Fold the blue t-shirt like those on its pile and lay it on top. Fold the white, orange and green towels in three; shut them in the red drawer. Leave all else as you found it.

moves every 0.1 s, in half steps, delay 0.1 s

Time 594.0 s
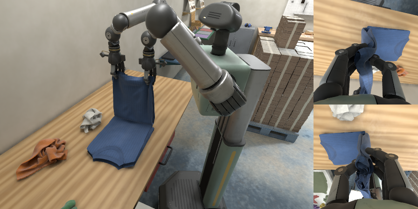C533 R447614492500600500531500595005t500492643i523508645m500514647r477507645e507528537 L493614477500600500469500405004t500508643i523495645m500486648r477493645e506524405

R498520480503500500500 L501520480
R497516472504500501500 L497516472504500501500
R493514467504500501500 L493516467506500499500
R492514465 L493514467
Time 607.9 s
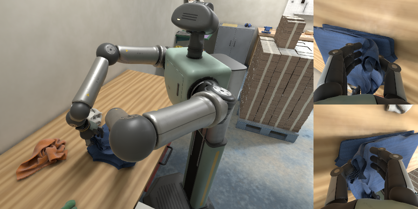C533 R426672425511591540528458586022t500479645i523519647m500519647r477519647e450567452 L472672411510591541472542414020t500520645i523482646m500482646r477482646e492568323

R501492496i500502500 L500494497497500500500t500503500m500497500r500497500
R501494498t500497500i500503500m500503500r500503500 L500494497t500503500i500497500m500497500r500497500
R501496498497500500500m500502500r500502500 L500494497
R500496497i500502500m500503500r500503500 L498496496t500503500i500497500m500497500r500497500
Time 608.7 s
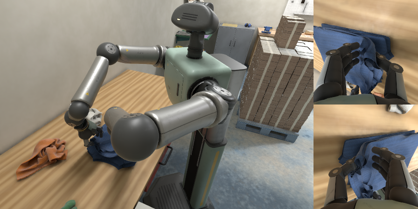C533 R426671423510591539528460587030t500475645i523523647m500523647r477523647e451566451 L471671408510592539472540413031t500525645i523476646m500476647r477476647e493566322

R498496499m500501500r500501500 L500496497i500498500m500498500r500498500
R500496500i500502500m500502500r500502500 L500496497t500503500i500497500m500497500r500497500
R501496498m500501500 L500496497497500500500i500499500m500499500r500499500
R500496497499500502500t500498500i500503500m500503500r500503500 L501496496t500503500i500497500m500497500r500497500
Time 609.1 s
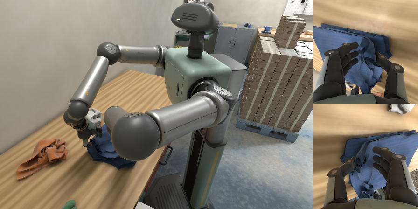C533 R425670422510592538528461588035t500473646i523525647m500525647r477525647e451566451 L471670407510592539472540413037t500528645i523474647m500474647r477474647e493566322

R500496497i500501500m500501500r500501500 L500496497i500499500m500499500r500499500
R501496498t500498500i500502500m500502500r500502500 L500496497499500502500t500503500i500497500m500497500r500497500
R501496498497500500500i500501500m500501500r500501500 L500496497t500502500i500499500m500499500r500499500
R500494497t500498500i500502500m500502500r500502500 L500496497t500503500i500497500m500497500r500497500
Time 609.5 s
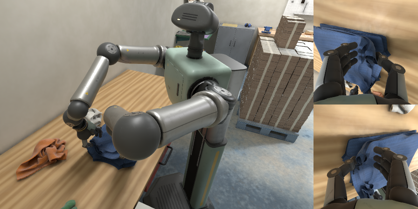C533 R425670421510592538528461588038t500471646i523527647m500527647r477527647e451566450 L471669406510592537472538412041t500531645i523472647m500472647r477472647e494565322

R500496497t500494500i500505500m500505500r500505500 L500496497t500505500i500494500m500494500r500494500
R501498498t500491500i500508500m500509500r500509500 L500498497497500500500t500508500i500491500m500491500r500491500
R502498501t500489500i500511500m500511500r500511500 Lt500511500i500489500m500489500r500489500
Rt500488500i500512500m500512500r500512500 Lt500512500i500488500m500488500r500488500
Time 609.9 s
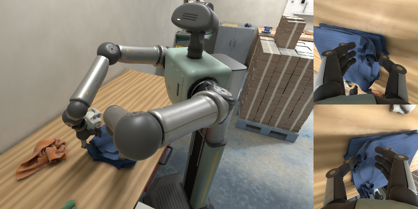C533 R424669419509593537528462588047t500467646i523532647m500532647r477532647e451565450 L471669405509593537472538412051t500535645i523466647m500466647r477466647e494564321

Rt500488499i500512499m500512499r500512499 L502498504t500513500i500488500m500488500r500488500
Rt500487499i500512499m500512499r500512499 Lt500512500i500489500m500489500r500489500
Ri500510500m500509500r500509500
Rt500493500m500506500r500506500
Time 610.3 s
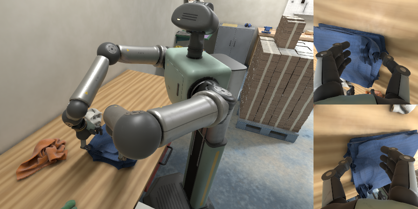C533 R424669419509593537528462588074t500454645i523545647m500546646r477546647e451565450 L470669405509593536472537412078t500548646i523453647m500453647r477453647e494564322

R503498505i500503500 L502498504
hold
hold
hold
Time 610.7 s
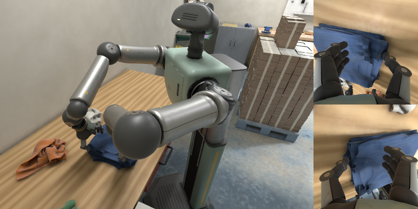C533 R425669420509593537528462588086t500448645i523551647m500551647r477551647e451565451 L471669405509593536472537412086t500553645i523449647m500449647r477449647e494564322

hold
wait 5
R501480511490500503500 L500498503488500503500
R500462523479500507500 L500498503477500507500e467468551
R498452534474500507500 L498498509471500508500
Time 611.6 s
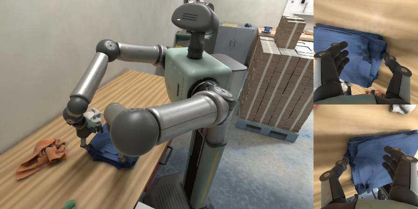C533 R424666420508594532529467590086t500447645i523552647m500551647r477551647e450563454 L470669405508595531471532410086t500553645i523449647m500449647r477449647e493563324

R499450540475500506500 L497500507471500508500
R499450543478500505500e490454602 L499500504471500508500
R498448547481500505500 L500502500471500508500
R498448557482500503500 L500504500474500507500
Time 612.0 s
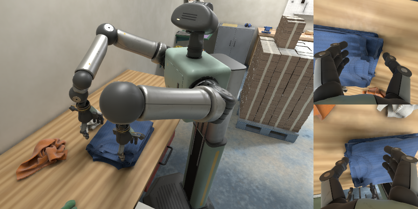C533 R423656429503599515530485594086t500447645i523552647m500551647r477551647e445551478 L469669406503600509470510405086t500553645i523449647m500449647r477449647e485556338

R497450564483500502500 L500506503474500507500
R498450570485500503500 L500508503474500507500
R499456568488500503500 L499508504478500505500
R500474541492500501500 L500504503488500503500
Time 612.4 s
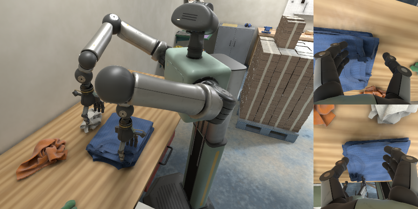C533 R422645443500600502530498595086t500447645i523552647m500551647r477551647e447544503 L469671406498599490470490405086t500553645i523449647m500449647r477449647e478553354

hold
R502498494 L502500494
hold
hold
